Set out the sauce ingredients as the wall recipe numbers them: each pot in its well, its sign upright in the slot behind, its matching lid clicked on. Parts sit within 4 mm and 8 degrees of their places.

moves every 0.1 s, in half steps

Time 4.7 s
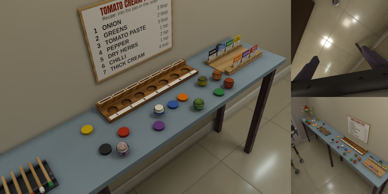C539 R491609262499600500401499512110e524594189

hold
B503500504
B512502515
B524504530
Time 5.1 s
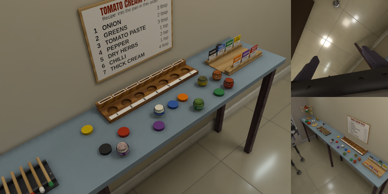C539 R487608266499600500400499509110e523594192

B535507545
B544509557
B551511565
B556512571
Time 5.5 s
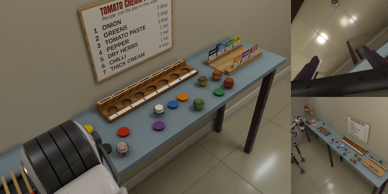C539 R463609293499600500400499492110e512594222

B557512572
B554512570
B549511564
B543509556
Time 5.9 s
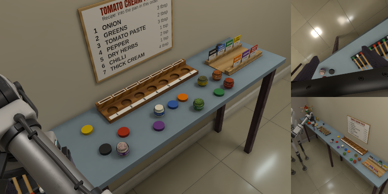C539 R430609317500600500404499473110e491594259

B534506544
B523504529
B510502514
B502498506
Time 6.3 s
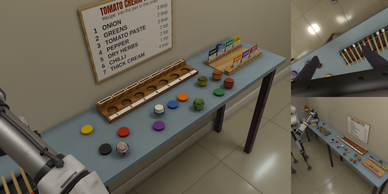C539 R416609325500600500406500466110e478594275

B501491507
B503484514
B506477521
B508472527
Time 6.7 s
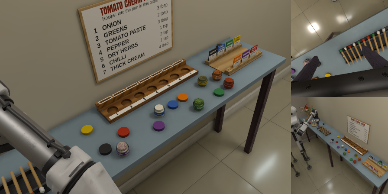C539 R416609328499600500408499462110e480594279

B510467532
B511463535
B512460538
B512458539
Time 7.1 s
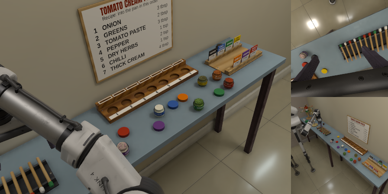C539 R415609336499600500411499454110e484594294

B512458539
B511460538
B510463536
B509467532
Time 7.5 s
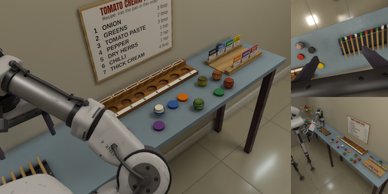C539 R413609346499600500418499443110e486594311

B508472527
B506477521
B504484515
B502491509
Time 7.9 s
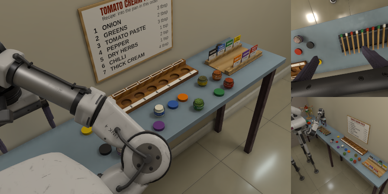C539 R412609350499600500421499439110e486594321

hold
B500498500
B500496499
B500493500
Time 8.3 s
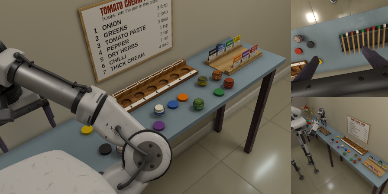C539 R412609351499600500421499438110e487594322

B499490500
B499488500
B499486500
B500484500
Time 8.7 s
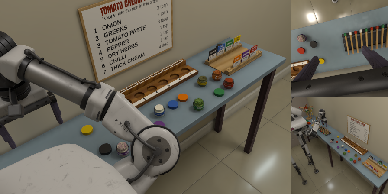C539 R416609354499600500421499438110e491594325

B499481500
B499478500
B499476500
B499475500
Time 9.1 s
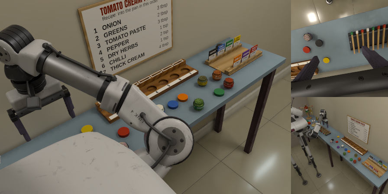C539 R424609359499600500421499438110e498594330

B498473499
B498471499
B498468500
B499467500
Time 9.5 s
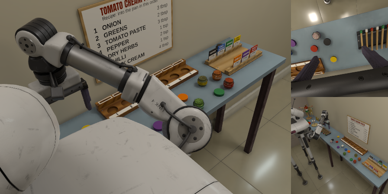C539 R434609366499600500421499438110e508594337

B499465500
B498464499
B498462500
B498460500
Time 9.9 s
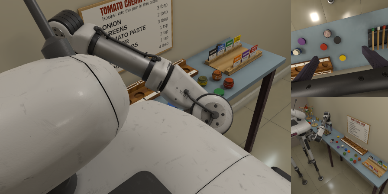C539 R447609375499600500421499438110e520594346

B498459500
B497458499
B497456499
B498455500
